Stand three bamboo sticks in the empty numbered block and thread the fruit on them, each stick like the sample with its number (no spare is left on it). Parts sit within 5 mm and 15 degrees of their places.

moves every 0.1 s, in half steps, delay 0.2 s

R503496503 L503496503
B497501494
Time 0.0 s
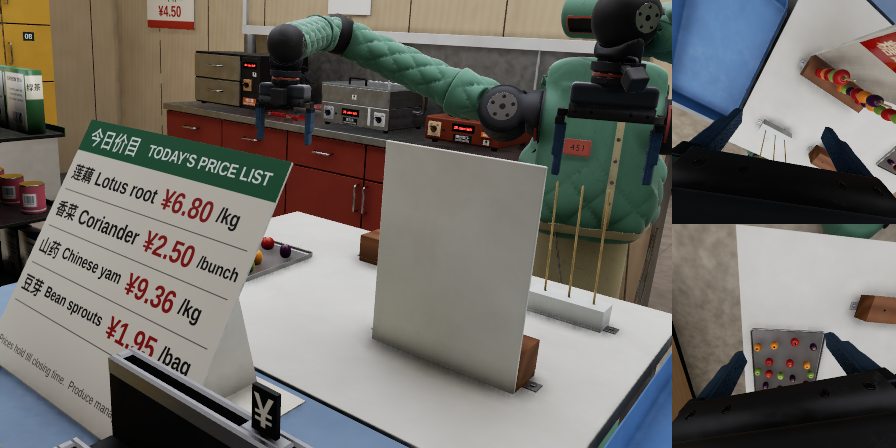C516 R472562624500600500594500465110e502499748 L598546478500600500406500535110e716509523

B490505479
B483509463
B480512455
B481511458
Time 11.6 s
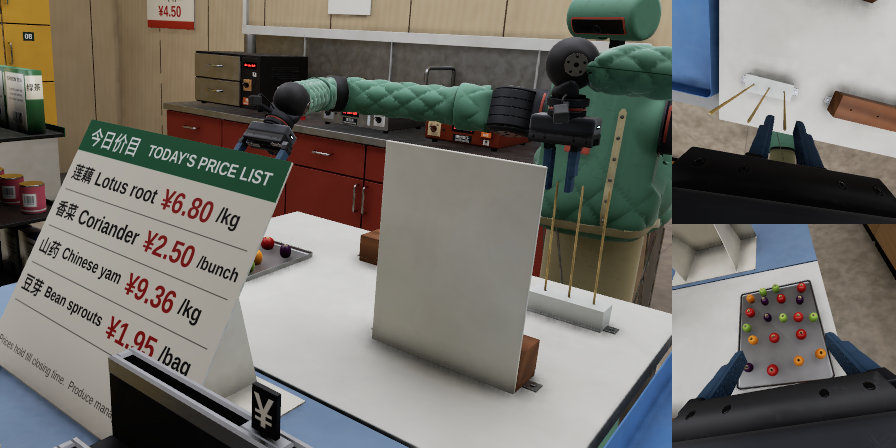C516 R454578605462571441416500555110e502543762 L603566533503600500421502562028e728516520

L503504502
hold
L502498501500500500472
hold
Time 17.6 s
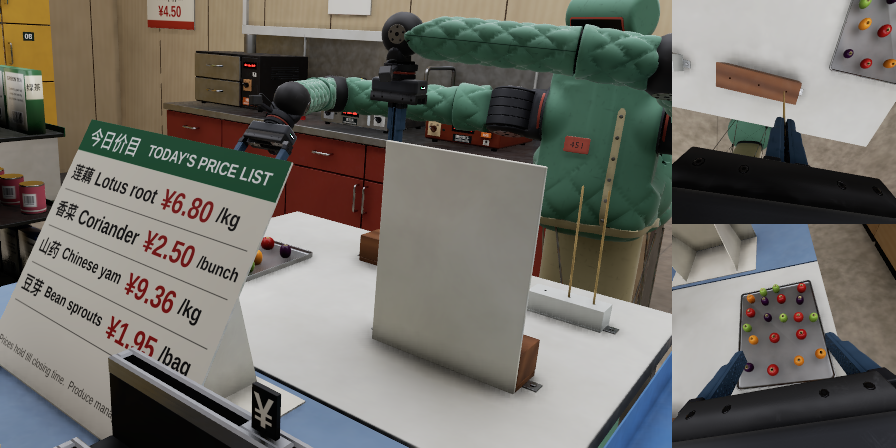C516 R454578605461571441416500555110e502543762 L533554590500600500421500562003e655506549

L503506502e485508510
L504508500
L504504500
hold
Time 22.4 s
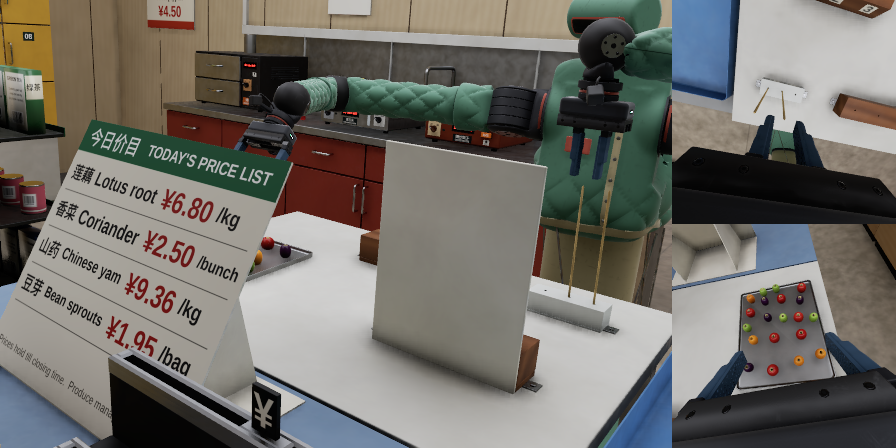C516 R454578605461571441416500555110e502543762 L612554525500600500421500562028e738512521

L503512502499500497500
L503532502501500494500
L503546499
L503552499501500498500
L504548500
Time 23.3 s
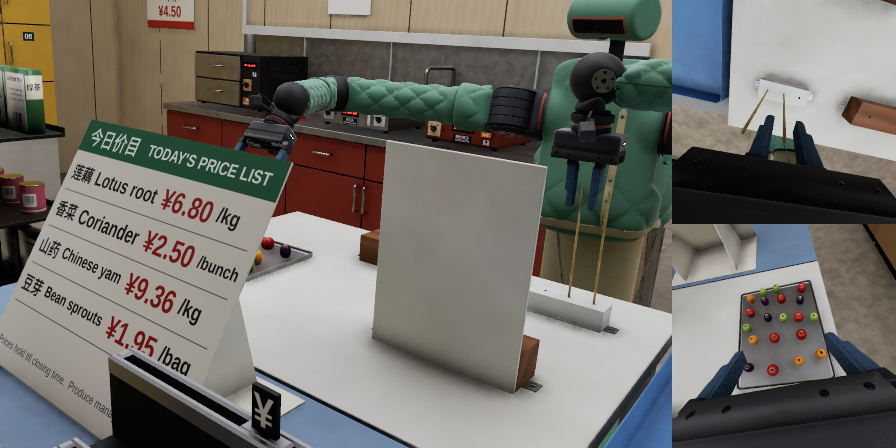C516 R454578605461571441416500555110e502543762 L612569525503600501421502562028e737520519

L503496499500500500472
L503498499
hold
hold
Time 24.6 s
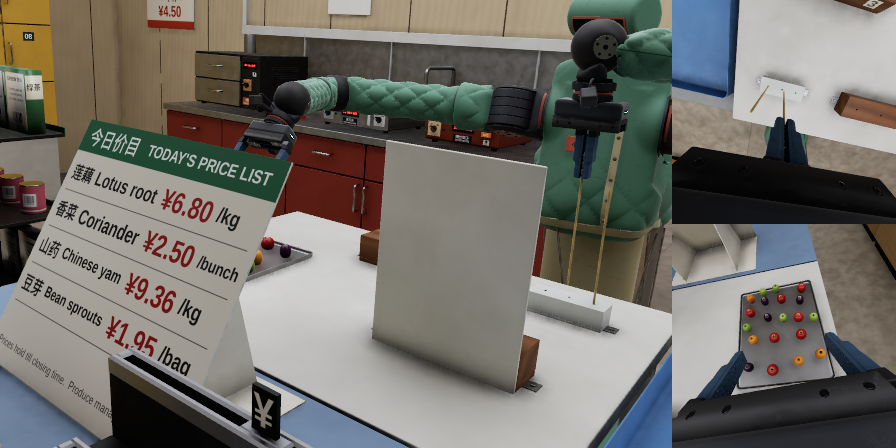C516 R454578605461571441416500555110e502543762 L609553527503600501421502562003e735512521

L417492574e401488513
L420498571e403496514
L418498575500500504500e398498518
L420496571e401498522
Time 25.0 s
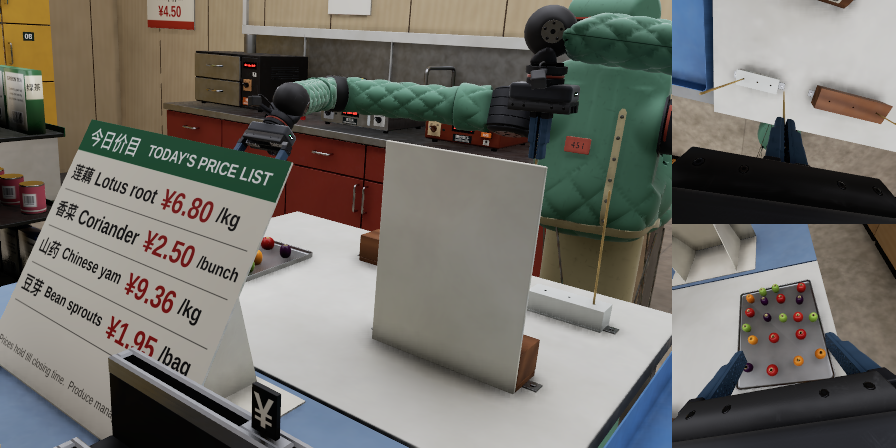C516 R454578605462571441416500555110e502543762 L589550544503600500421502562003e713506524

L421496569e400500527
L419498573e397500532
L418500575501502503500
L425504567
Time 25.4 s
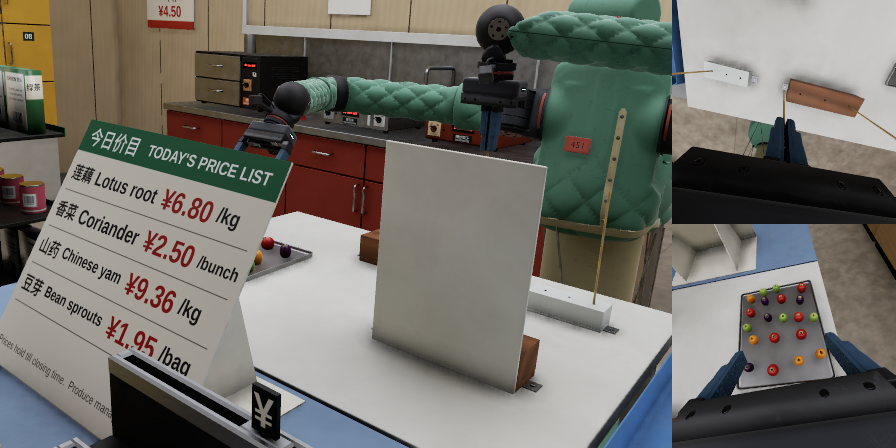C516 R454578605461571441416500555110e502543762 L573550557501600500421501562003e698505528

L434510561498500503500
L449512546
L464510532
L482506519502500501500
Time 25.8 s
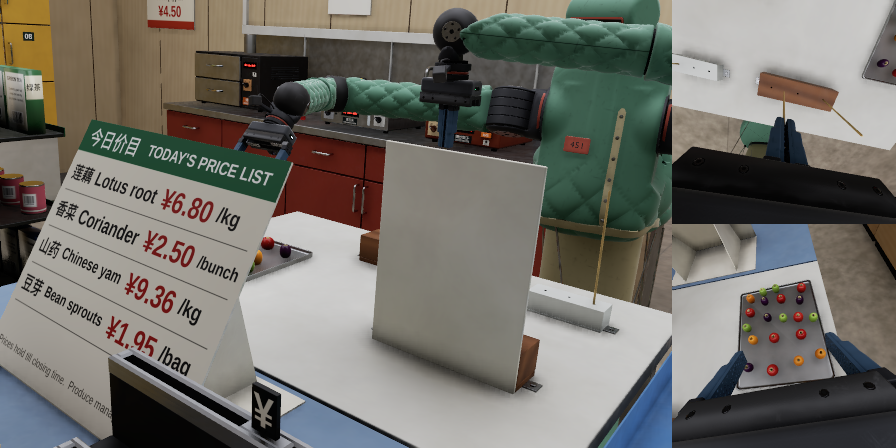C516 R454578605462571441416500555110e502543762 L555552573500600499422501562003e676505536

L493502512
L500498504
L501498503
hold
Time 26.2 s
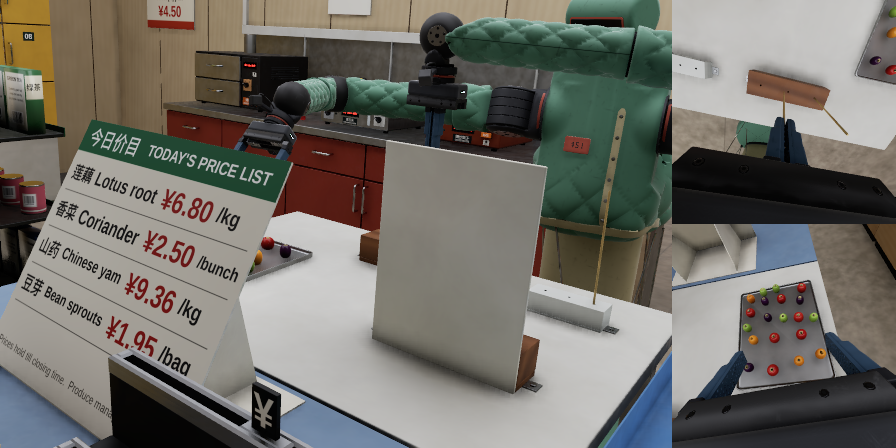C516 R454578605461571441416500555110e502543762 L551554575500600500422500562003e673506538

hold
hold
hold
L496500507
L488502512
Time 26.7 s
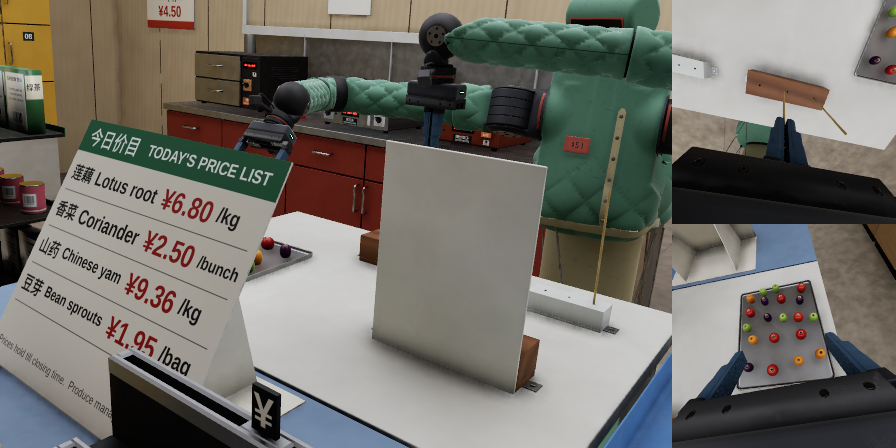C516 R454578605461571441416500555110e502543762 L551554576500600500422500562003e673506538

L490504508
L497504505
L503506502
L506508501e487504506
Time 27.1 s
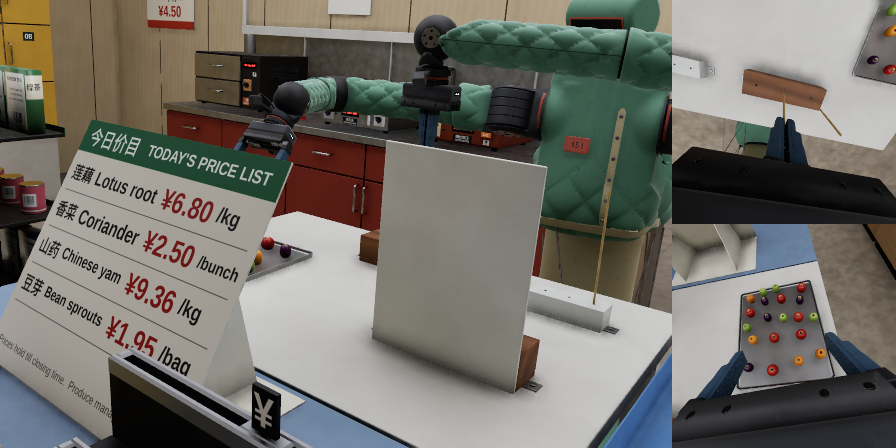C516 R454578605462571441416500555110e502543762 L549555577500600500422500562003e670506539

L504504500e487506506
hold
hold
hold
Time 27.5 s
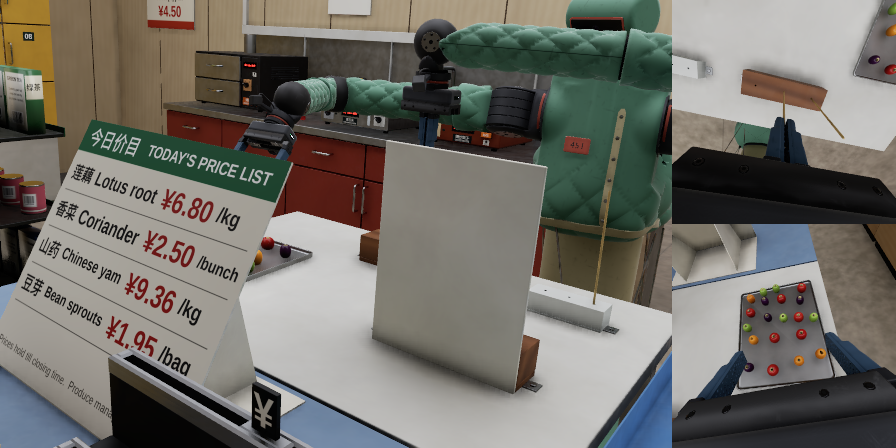C516 R454578605461571441416500555110e502543762 L549557577500600500422500562003e671507539

L503512502
L503530502
L503542499
L503542499
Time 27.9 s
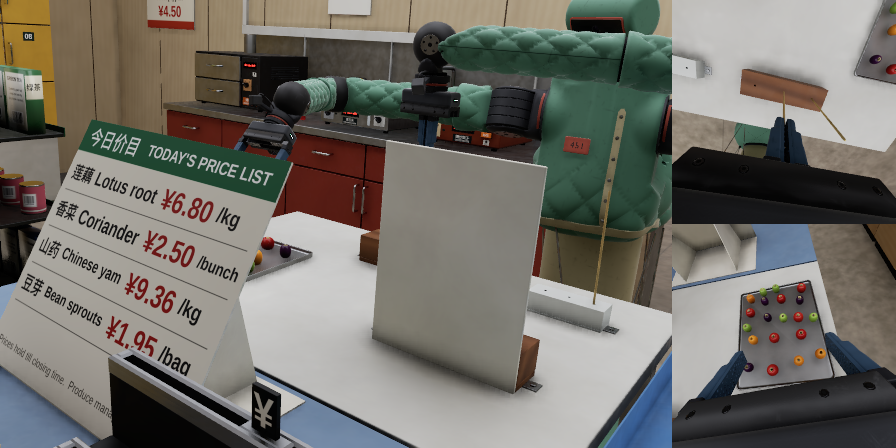C516 R454578605461571441416500555110e502543762 L549560577500600500422500562003e670508538

L503530502
L503518502500500500525
L503506502
hold
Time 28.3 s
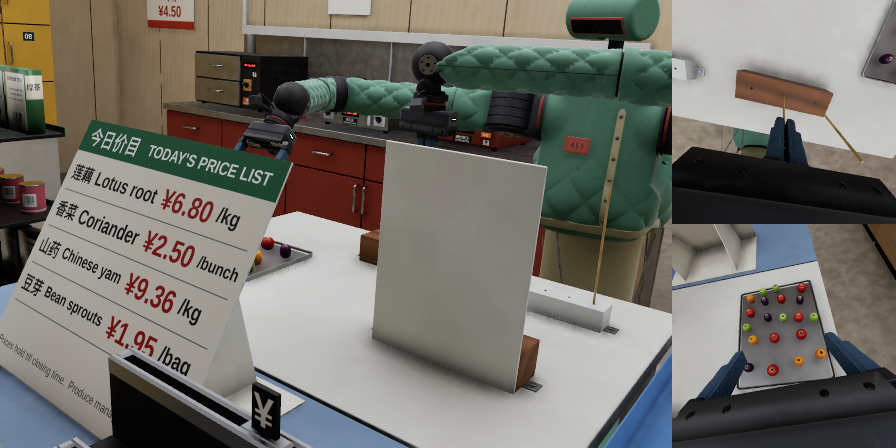C516 R454578605461571441416500555110e502543762 L549568577500600500422500562003e670512537

hold
hold
hold
hold
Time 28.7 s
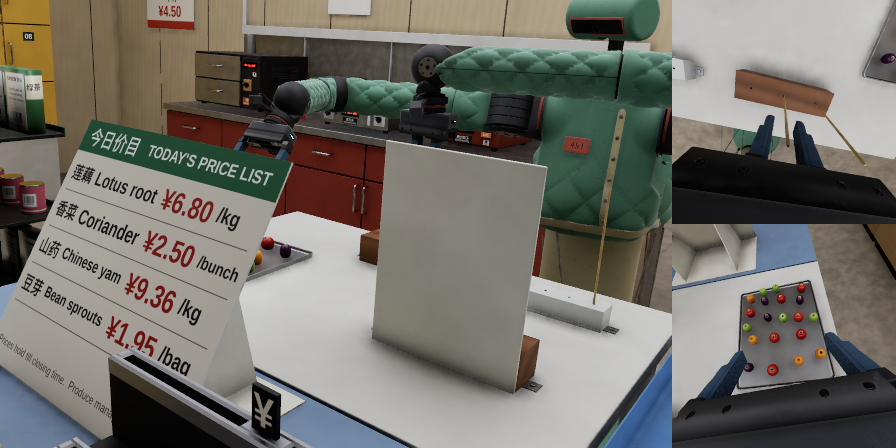C516 R454578605461571441416500555110e502543762 L549568577500600500422500562028e670513537

L503474499
L504448500
L512424496
L525418485
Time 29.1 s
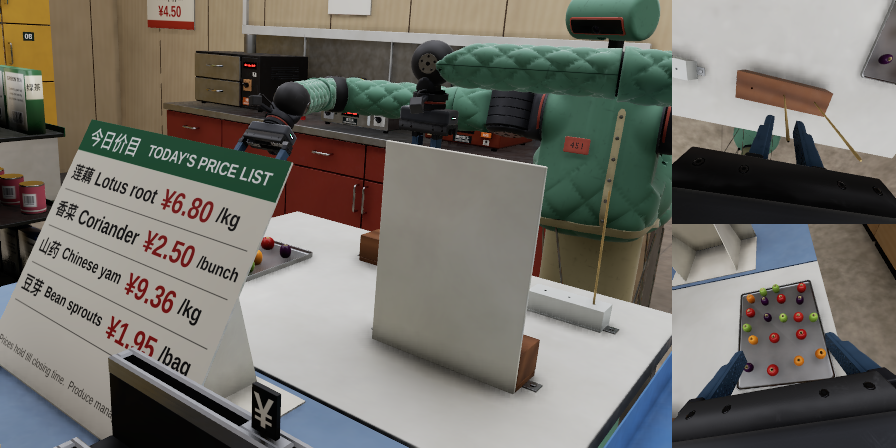C516 R454578605461571441416500555110e502543762 L549563577500600500422500562028e670510538

L550442462e538478488
L575476440
L587496429
L586502430
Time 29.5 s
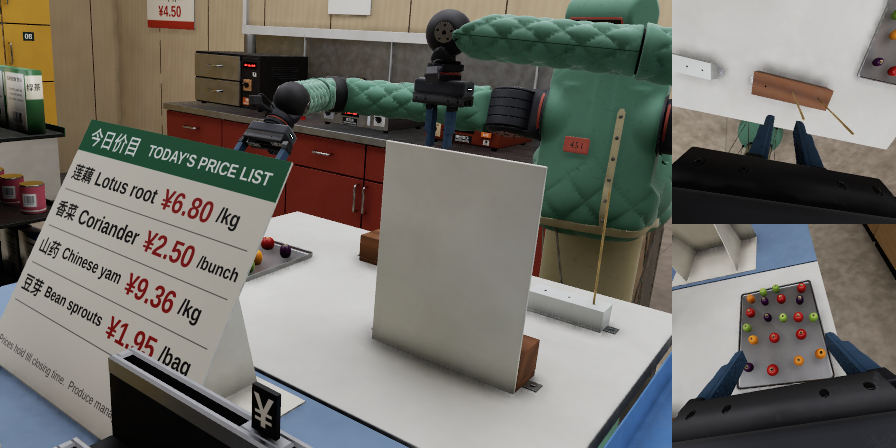C516 R454578605462571441416500555110e502543761 L556552571500600500422500562028e676505536

L585500432
L586500435e576510473
L586500435
L588500431
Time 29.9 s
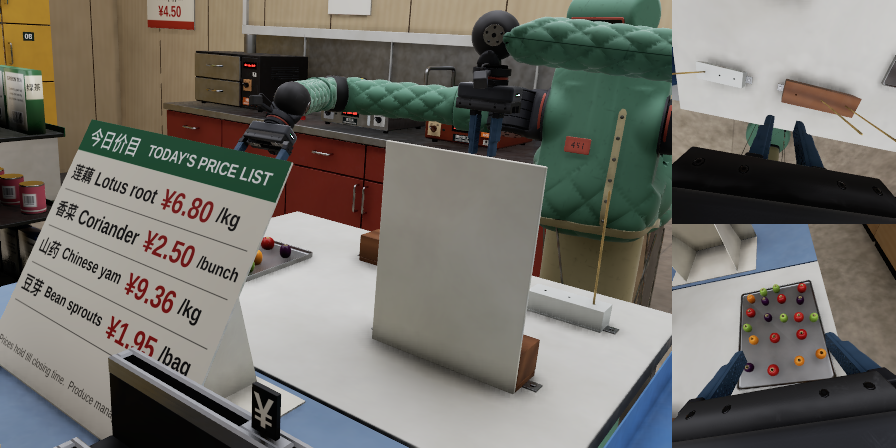C516 R454578605461571441416500555110e502543762 L575552555500600500422500562028e697507528

L588502431
L589502429e579516484
L585502432e574516488
L584500434e572516492
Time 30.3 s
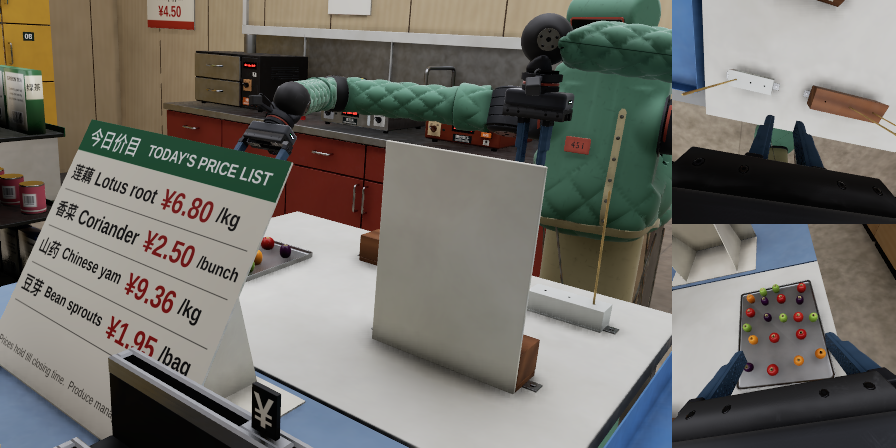C516 R454578605461571441416500555110e502543762 L597553538500600500422500562028e722510522

L583500435
L573500444
L560500454
L542498469
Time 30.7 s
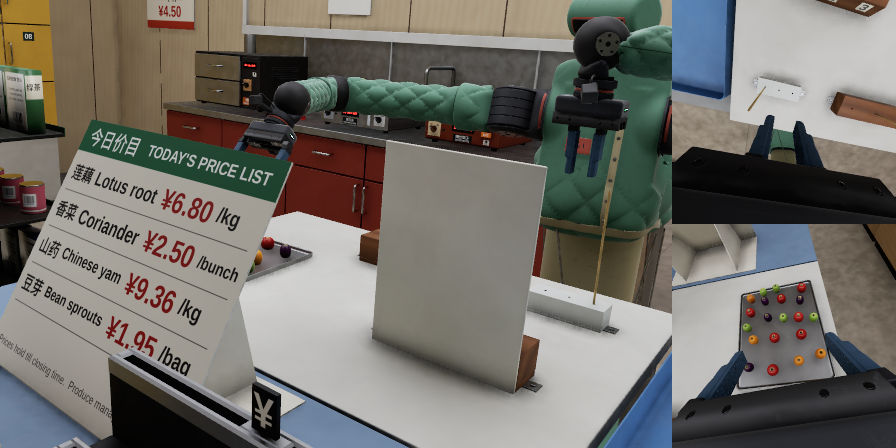C516 R454578605461571441416500555110e502543762 L614554524500600500422500562028e740513521

L526498480
L514498492
L508498498
hold
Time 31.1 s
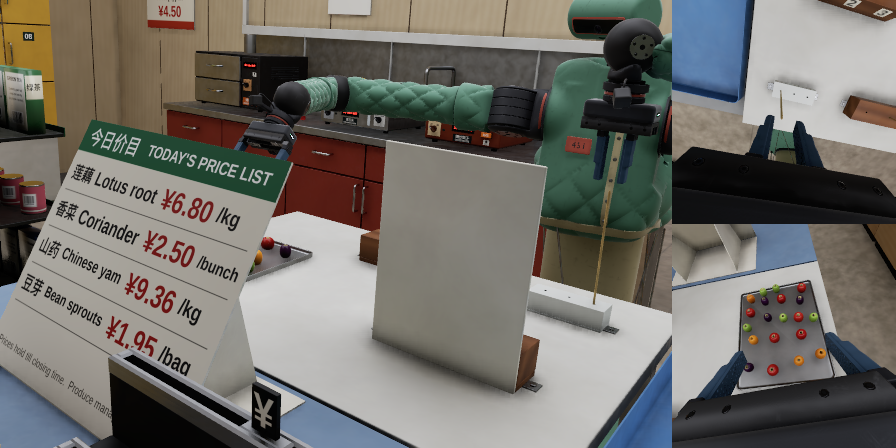C516 R454578605461571441416500555110e502543762 L620554519500600500422500562028e746514521

hold
L504496500
hold
hold
hold
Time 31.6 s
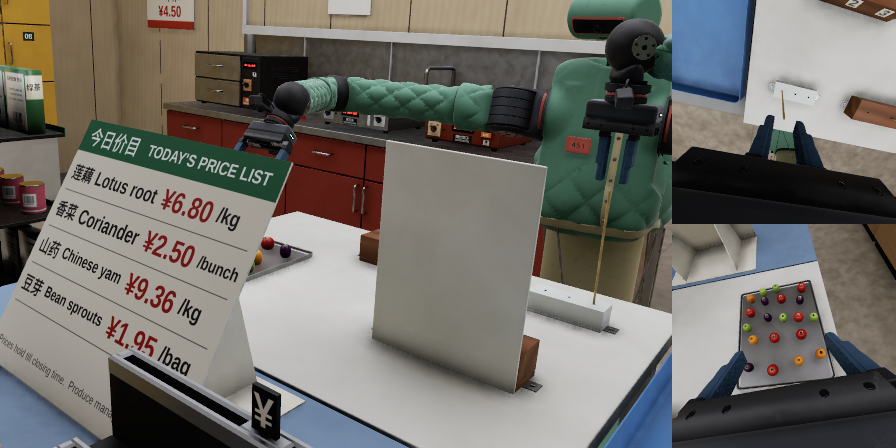C516 R454578605461571441416500555110e502543762 L620554518500600500422500562028e747514521

L503514499499500497500
L503532499500500496500e481510496
L504546500500500496500
L504554500
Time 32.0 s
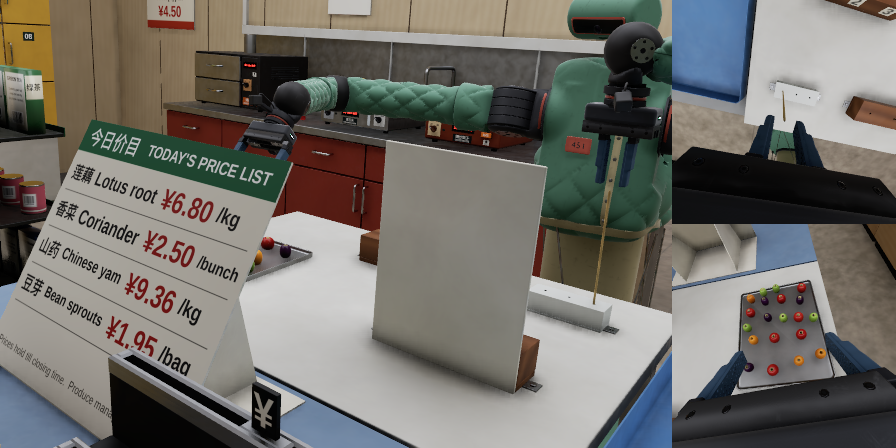C516 R454578605461571441416500555110e502543762 L620558518502600500422501562028e746515520

L504550500
L506538501
L503516502500500500500
L503504502
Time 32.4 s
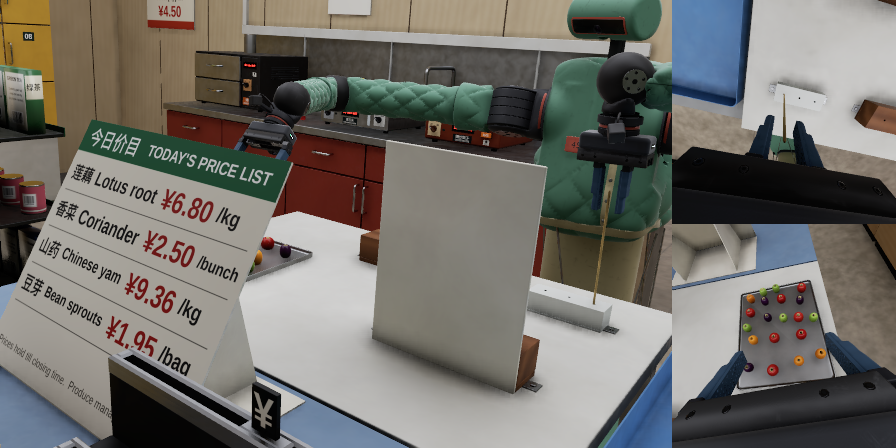C516 R454578605461571441416500555110e502543762 L621568518503600500422502562028e746519520

hold
L503496502500500500472
hold
hold
hold
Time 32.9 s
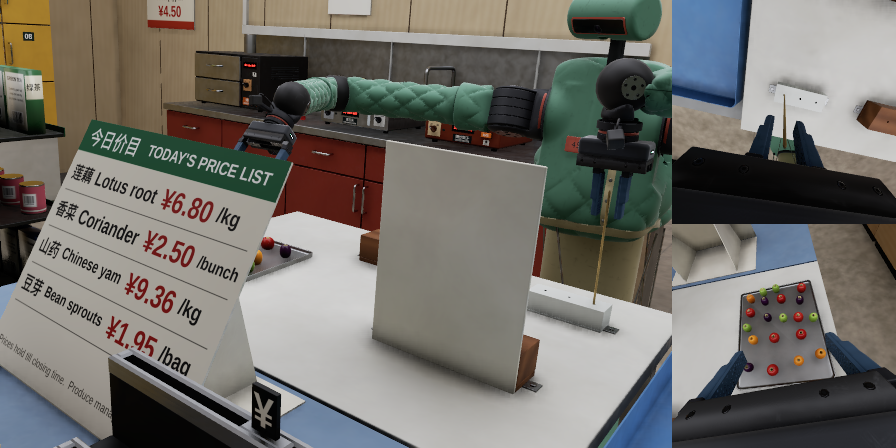C516 R454578605461571441416500555110e502543762 L621570518504600500422503562024e746520519

hold
hold
L503478499
L502454501
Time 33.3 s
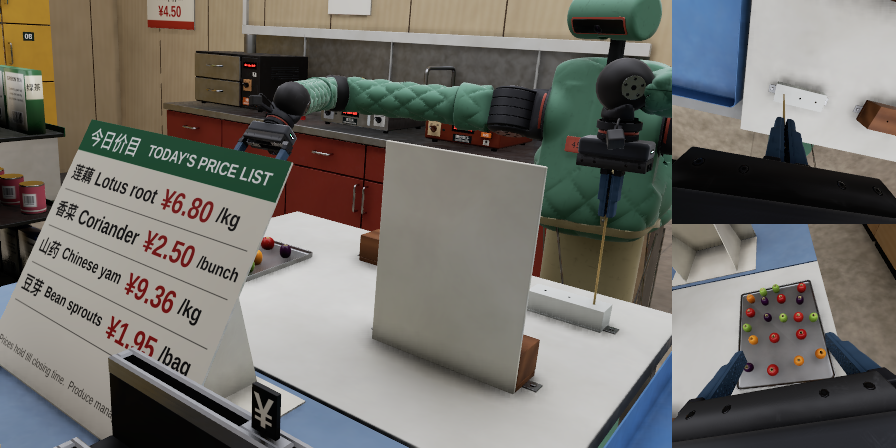C516 R454578605461571441416500555110e502543762 L621570518503600500422502562003e746520519

L499430502e481468505
L494418506e475462506
L474428524e455466506
L450450545499500502500
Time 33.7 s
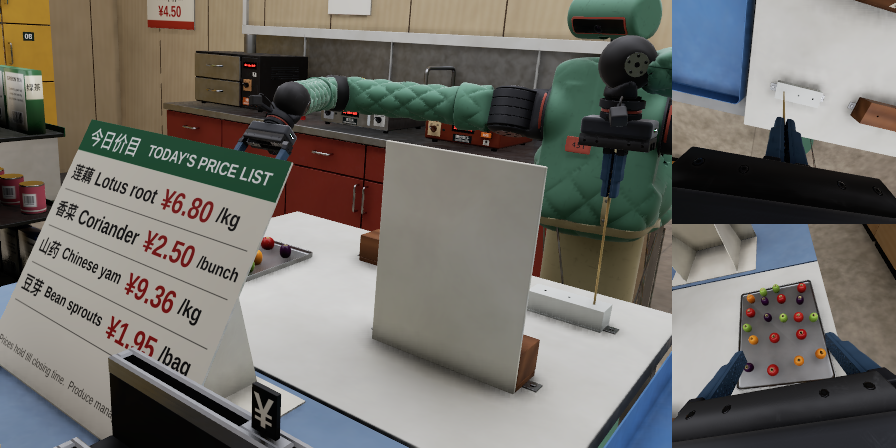C516 R454578605461571441416500555110e502543762 L620556519503600500422502562003e744514521

L433476558
L427490564501500503500
L426498565e413492506
L428498566501500503500
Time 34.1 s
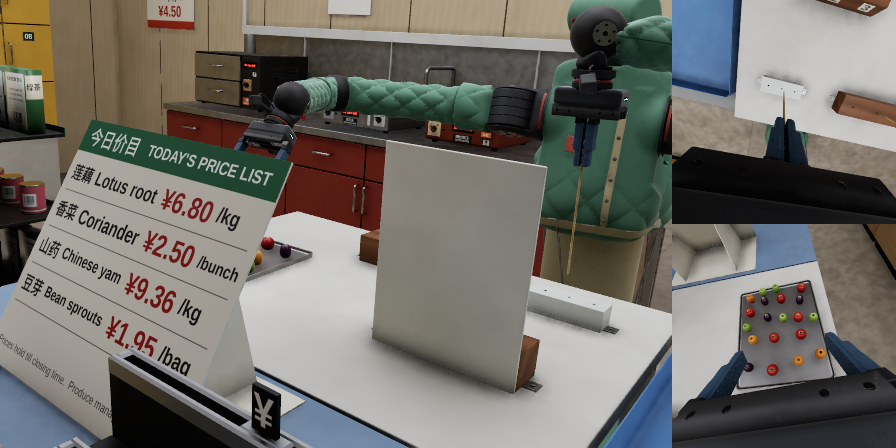C516 R454579605462571441416500555110e502543762 L605550530503600500422502562003e730509521

L427496568
L424496569500500504500
L424498569e405496518
L428502566e408496522
